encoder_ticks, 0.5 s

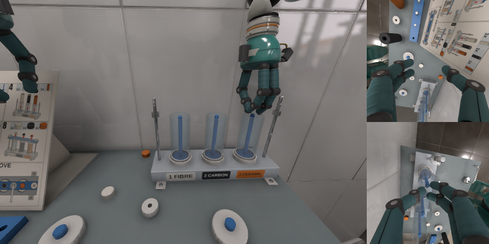R joints 94 53 -79 83 -78 91 37, 500 -186 983, -12 -2 -99, -97 -21 12, 3, tips 0 -12 146, 12 12 148, -12 4 144. L joints 92 77 -71 107 -78 91 62, 435 269 1042, 0 0 -100, 98 19 0, 56, tips 0 37 145, 12 -36 147, -12 -35 146. Torso joints 484. Base. Camera 201 -4 1075, 92 -4 -39, -5 -100 0
3120,2654,1152,2993,1158,3087,2466,3,0,-12,146,12,12,148,-12,4,144,3095,2920,1241,3269,1166,3086,2758,56,0,37,145,12,-36,147,-12,-35,146,484,0,0,2048

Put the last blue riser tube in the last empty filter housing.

3120,2653,1152,2992,1158,3087,2466,16,0,-17,146,12,18,147,-12,15,146,3095,2920,1241,3268,1166,3086,2757,56,0,37,145,12,-36,147,-12,-36,146,484,0,0,2048
